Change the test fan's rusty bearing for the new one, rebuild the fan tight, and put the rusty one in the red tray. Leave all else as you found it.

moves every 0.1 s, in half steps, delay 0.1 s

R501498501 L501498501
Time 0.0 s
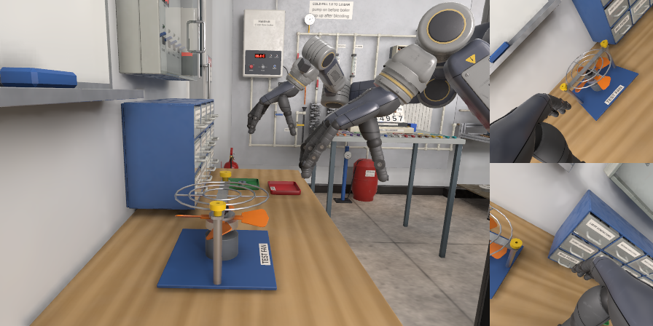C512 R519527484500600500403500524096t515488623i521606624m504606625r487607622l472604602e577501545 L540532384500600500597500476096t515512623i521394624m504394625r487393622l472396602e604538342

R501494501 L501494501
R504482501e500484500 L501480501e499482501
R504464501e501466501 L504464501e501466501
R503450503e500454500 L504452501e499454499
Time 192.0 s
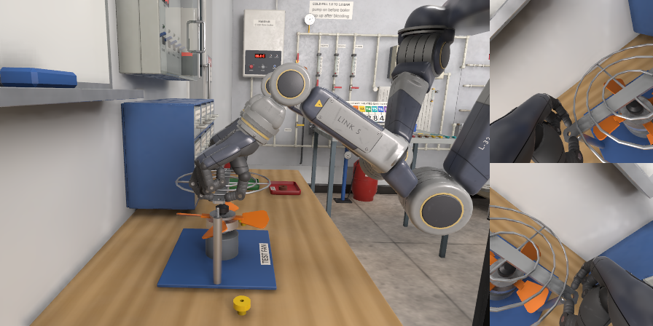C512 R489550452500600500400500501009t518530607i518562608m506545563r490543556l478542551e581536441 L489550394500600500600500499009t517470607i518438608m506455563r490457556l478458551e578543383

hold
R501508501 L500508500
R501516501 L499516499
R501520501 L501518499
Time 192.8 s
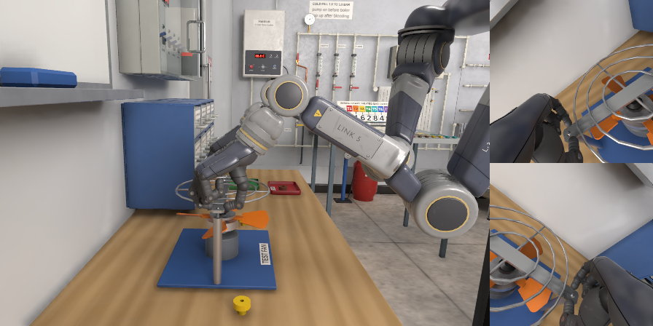C512 R489555452500600500400500501009t518530607i518562608m506545563r490543556l478542551e583538442 L488555394500600500600500499009t517470607i518438608m506455563r490457556l478458551e580544383

hold
R504506501 L501504499
R504512501 L501510499
R501516501 L503514500
R503516503t500508496i502491496 L503514500t501492496i502509496
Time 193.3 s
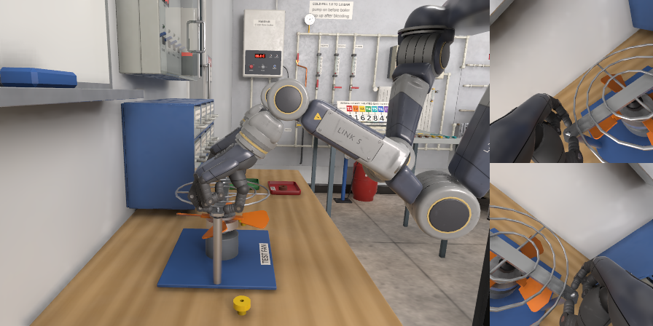C512 R489557452500600500400500501009t518530607i518562608m506545563r490543556l478542551e584539443 L488557394500600500600500499009t517470607i518438608m506455563r490457556l478458551e581545382

R503508503500498500500t500503499i501497499 L503508500499498501500t500497499i500503499
R504506501500496500500t500499500i500501500 L503504500499496499500t500501500i500499500
Rt499497500i499502500 Lt500503500i500498500
R501504501t499496500i499503500 Lt500504500i500496500
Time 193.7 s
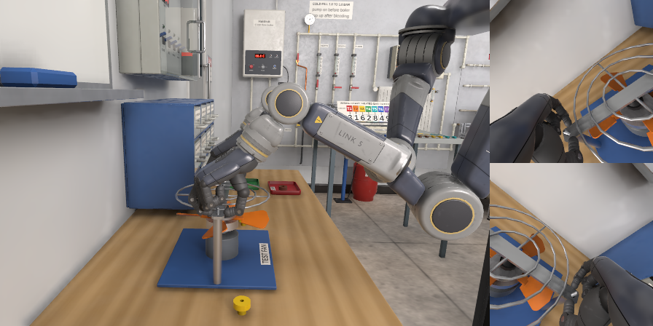C512 R489558452500600500400500499011t518529607i518564608m506545563r490543556l478542551e584539443 L488558394500600500600500501010t517471607i518436608m506455563r490457556l478458551e581545382

Rt499495500i499504500 Lt499505500i499496500
Rt500493501i499508500m500499505r500500503l500498504 L503498500t499507501i498492500m500501505r500502504l500501501
Rt500495500m500498507r500499504l500499503 Lt499505500i499494500m500502507r500501504l501502505
R501494499m500499508r500498507l501498506 L503494500m500501508r500502507l500501504
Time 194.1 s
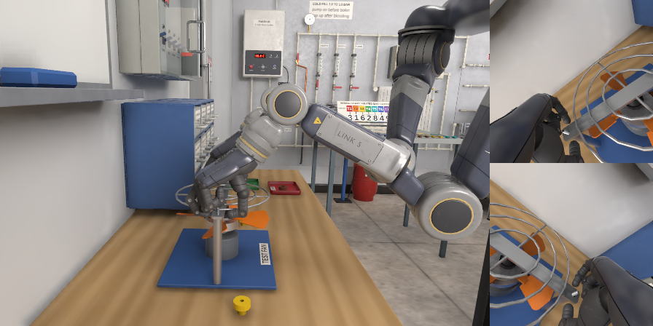C512 R489558452500600500400500499021t517522607i517572608m506543567r490542558l478541553e584539443 L488558394501600500600499501021t516479607i517429608m506457567r490459559l478460553e581545382

R501474499m500500506r500499504l500500503 L501474501t500500499m500500506l500501503
R503452500m500501504r500501503l500500503e478480482 L500452500m500499504r500499503l500500502
R501446501r500500502l500500502 L501446499r500500502
R503454500m500500501r500500502 L503454500m500500501r500500502l501500502
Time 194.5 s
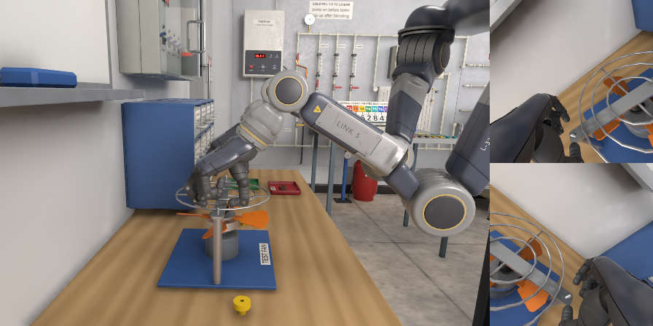C512 R489550452500600500400500499022t517521607i516573608m506544573r490542563l478540558e581536441 L488550393500600500600500501022t516479606i517428608m506456573r490459564l478460557e577543384

R501472501m500500501 L501472501m500500501
Rr500499501l501500501 L501490501r500501501l500500502
Rr500499501
Rr500499501 Lr500500501
Rl500499501 Ll501501501
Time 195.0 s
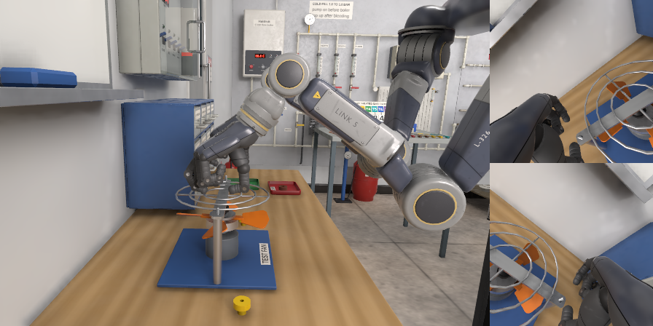C512 R489547452500600500400500499022t517521607i516573608m506544574r490540566l479539560e579535440 L488547394500600500600500501022t516479606i517428608m506456574r490460566l479461560e576542384

R503498500
Lt500500502i500499502m500500501
Lt501505509i500492510m499499512
Lt501516516i501480516m498487534
Lt501527515i505472513m499456547
Lt498527507m501443536
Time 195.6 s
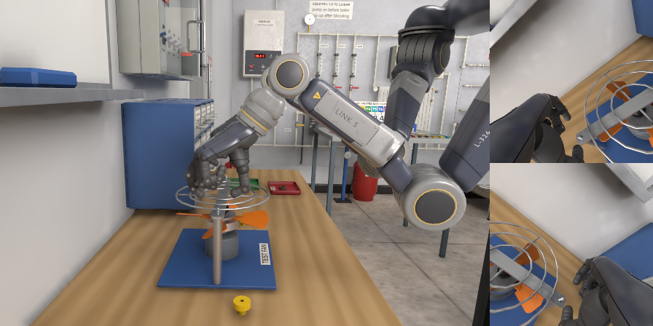C512 R489547452500600500400500499022t517521607i516573608m506544574r490540566l479539560e579535440 L488547394501600500600500501043t518489620i517412623m505451600r490460566l479461560e576542384

Lt498516500i506492500m502453515
Lt498508498i504496499m502475501
Lt499503499i502497499
hold
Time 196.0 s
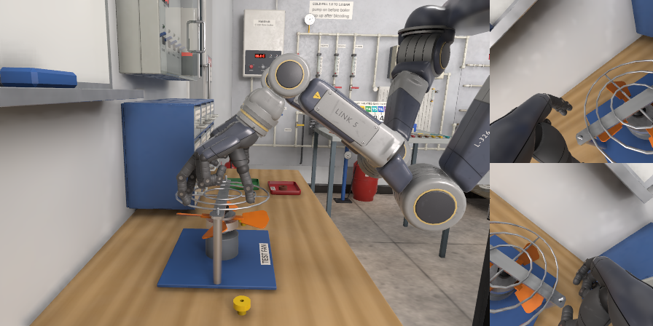C512 R489547452500600500400500499022t517521607i516573608m506544574r490540566l479539560e579535440 L488547394501600500600499501096t515511623i524395625m506395625r490460566l479461560e576542384

hold
Rt500498504i500504506m500500505
Rt501489514i501515515m499506525
Rt500477517i505526516m499531545
Rt499471511i506526508m500557542
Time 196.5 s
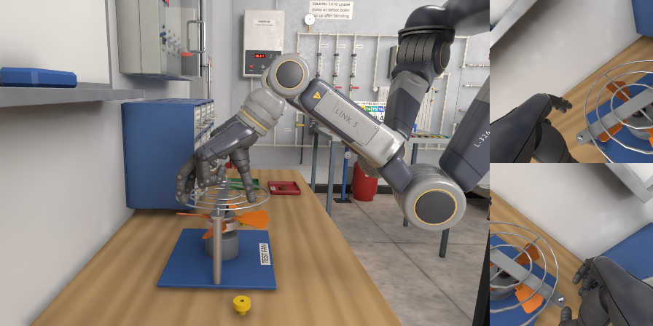C512 R489547452500600500400500499036t518514617i517584620m505545592r490540566l479539560e579535440 L488547394500600500600500501096t515512623i524394624m507394625r490460566l479461560e576542384

Rt500479503i503512502m501549523
Rt498491499i503506499m501534505
Rt498496499
hold
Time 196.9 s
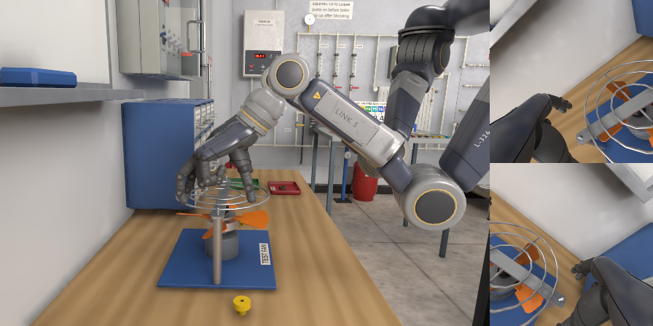C512 R489547452500600500400500499096t516490624i522605625m506602625r490540566l479539560e579535440 L488547394500600500600500501096t515512623i524394624m507394625r490460566l479461560e576542384

hold
hold
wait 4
R512480511500494500500t500505501i500497501m500498500 L511480488500506500500t500496501i500503501m500502500
R522468526500488500500t500515501i500486501m500490500 L520468473500512500500t500485501i500513501m500510500
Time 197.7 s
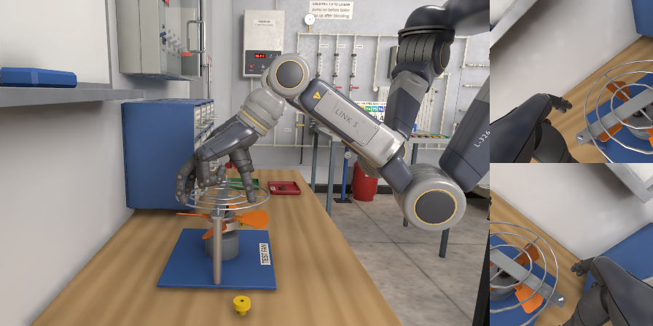C512 R489547452500600500400500498096t515488623i523606624m506606625r490540566l479539560e579535440 L489547393501600500600499500096t515512623i524395624m507394625r490460566l479461560e575542384

R541492553500484500500t500516501i500485501m500488500 L534496449500516503500t500483501i500515501m500512500
R554532571500482500500t500513500i500488500m500488500 L546540431500518500500t500486501i500511500m500512500
R549570562500486500500t500513500i500489500m500488500 L546572431500520500500t500487500i500511500m500512500
R532596539500492500500t500514500i500488500m500488500e558540538 L538588442500518500500t500487500i500511500m500512500
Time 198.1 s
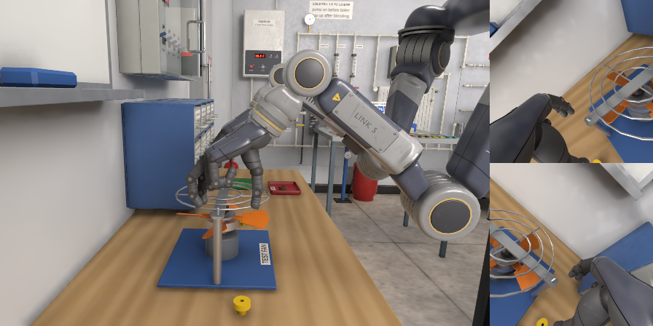C512 R498548464500600500401500487071t515505624i523589625m506592625r490540566l479539560e584541447 L496550381500600500599500488071t515494624i524410626m507407625r490460566l479461560e584547378

R516608518t500507500i500489500m500488500e559534531 L524600463500510500500t500489500i500511500m500512500
R506604505500498500500t500504500i500495500m500489500e550526528 L514600480t500497500i500505500m500511500
R501582501t500502500i500496500m500495500 L507580493t500498500i500505500m500505500
R501554501t500503500m500497500 L503554500t500502500i500501500m499500500
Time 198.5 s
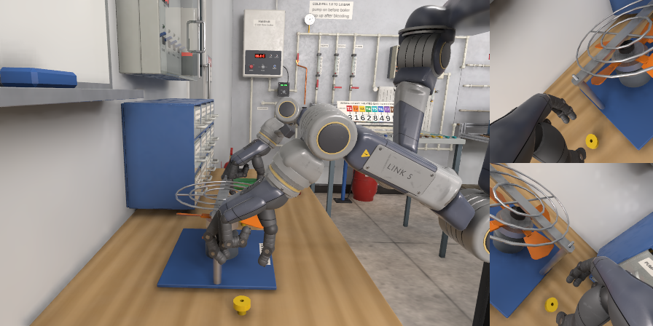C512 R501571467500600500401500484047t515515624i523578626m506577625r490540566l479539560e595547453 L501571374500600500598500481047t515483624i524422626m507422625r490460566l479461560e596551374

R503524500t500501500 L501526501t500495499i500504499m500501499r500500499l500500499
R503506500t500508499i500495499m500494499r500500499l500500498 Lt500498500i500501500m500502500r500501500l500499500
Rt500503500i500498500m500498500r500500501l500500499 Lt500494499i500504499m500504499r500500499l500500499
Rt500500501i500501500m500501500r500500501l501500500 Lt500501500i500499500m500501500r500500501l500500501
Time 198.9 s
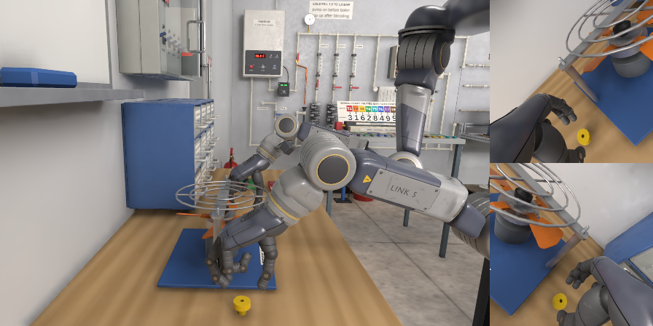C512 R501576467500600500401500484038t515520624i523573625m506573625r490540565l478539559e597548455 L501576374500600500598500481042t515481624i524425625m506424625r490460566l479461559e598551374

Rt500497500r500500501 Li500499500r500499500
Rt500498500l500500501 Lm500500501r500500501
L500498500
Ll500500499
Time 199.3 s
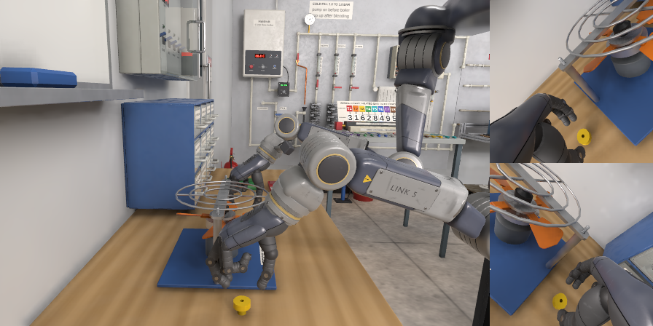C512 R501576467500600500401500484042t515519624i523575625m506576625r490540566l479539560e597548455 L501576374500600500598500481042t515482624i524425625m506425625r490460567l479461560e598551374

Lr500500499
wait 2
R500518503 L500518503
R500538506 L497538506
R500542506 L499544504
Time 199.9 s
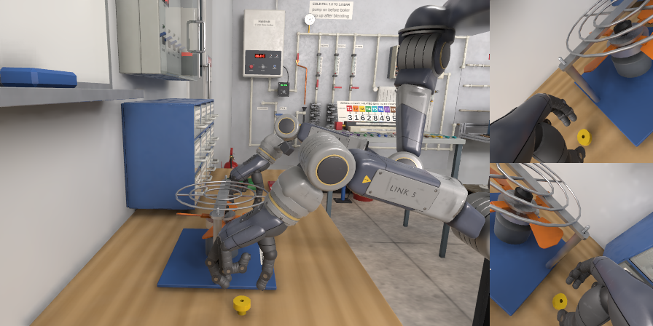C512 R501579468500600500401500484042t515518624i523575625m506576625r490540566l478539560e598548456 L500578375500600500598500481042t515482624i524425625m506425625r490460566l479461559e599551374

R500536503t500504500i500496500m500496500 L499536501t500496500i500504500m500504500
R501524501t500512500i500488500m500488500 L500524500t500489500i500511500m500512500
R503512500t500512500m500488500 L503512500t500489500i500511500m500512500
Rt500505500i500495500m500495500 L503504500t500490500i500510500m500506500
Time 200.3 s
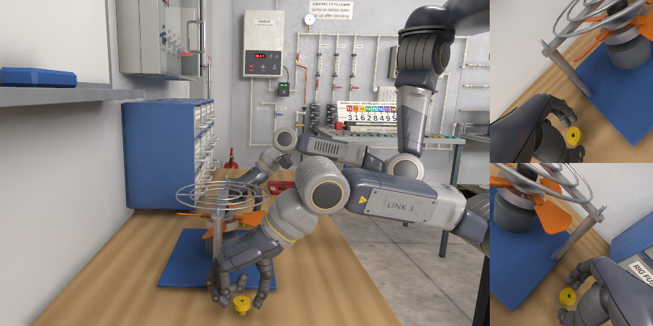C512 R500585468500600500401500484028t515526624i523568626m506568625r490540566l478539560e599549457 L500585375500600500598500481028t515475624i524432625m506432626r490460566l479461559e600551373

Rt501507498i500497499m500497499r500500499l501500499 Lt500503500i500505500m500500499
Rt502518494i499492497m500493496r500500497l501500497 Lt500496499i500501499m500504498
Rt503527490i498487496m499488495 Lt501485496i499506498m500510497r500500498l500500498
Rr500500497l501500497 Lt502479494i499507498m500510497r500500497l501500497
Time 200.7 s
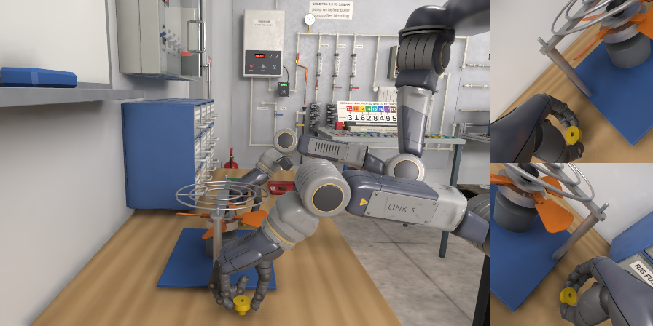C512 R500586468500600500401500484020t515530624i524566625m506565625r490540564l479539558e599549457 L500586375500600500598500481023t515474624i524436625m506435625r490460566l479461559e600551373

Ri498485495m499488495r500500497l501501497 Li499507498r500500497
Rr500500497 Lt502480494i498509497m499511496r500500497l501499497
Rr500500497l500500498 Lr500500497
Rr500500497l500500498 Lr500500497l500500498
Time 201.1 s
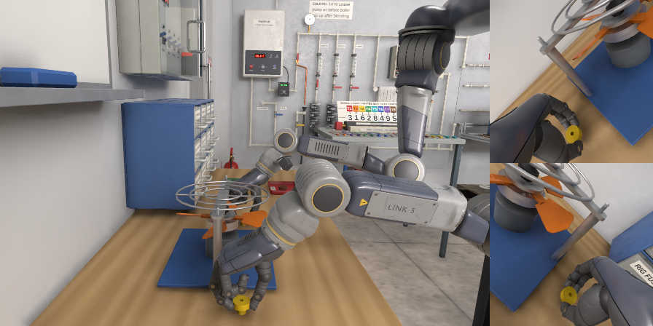C512 R500586468500600500401500484019t515530624i524566625m505564624r490540561l479540555e599549457 L500586375500600500598500481021t515472624i524437625m506436625r490460562l479460555e600551373

Lr500500497l500500498
R501494501 L500494500
R501476501500502500500r500501498l500501499 L501476499500502500500r500499498l500499498
R500452497500506500500 L503452500500506500500
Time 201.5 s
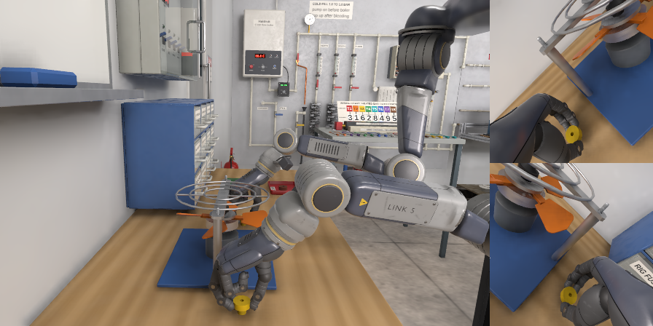C512 R500585468500600500401500484019t515530624i524566625m505564624r491540559l479540553e599549457 L500585375500600500598500481020t515472624i523437625m506437625r491460559l479460553e600551373

R496430493500518500500 L501424501500516500500
R493414487500530500500t502525491r499501499l500501499e470480458 L500404503500528500500r499499498l500499499
R490404482500538500500 L499394504500536500500t501479493i499509497
R487400476500542500500 L495390511500540500500t501477492i499511497m500511496
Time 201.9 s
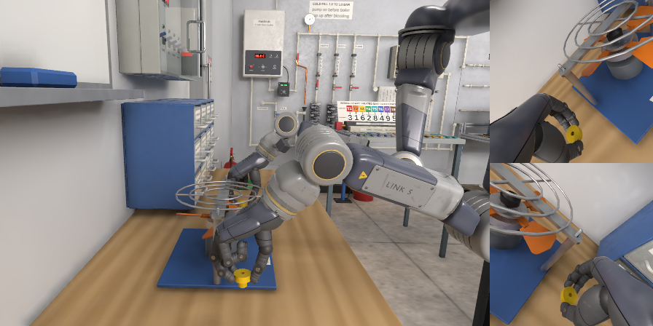C512 R499569466500600500400500500019t515530624i524565625m505564624r490541557l478541552e594545449 L500568375500600500594500467020t516472624i524437625m505437625r490459557l478459552e590549374

R482400472501544499500r500502499 L485392524500540500500t502474491i498512496m500513495r500498499
R479404469501544499500 L477400542500538500500t502473490i497513495m500514494
R473416464500542500500 L466422559500538500500t502477492i497511496m500512495e416452517
R472434460500540500500 L461446570501536499500t501482494i498509497m500510496
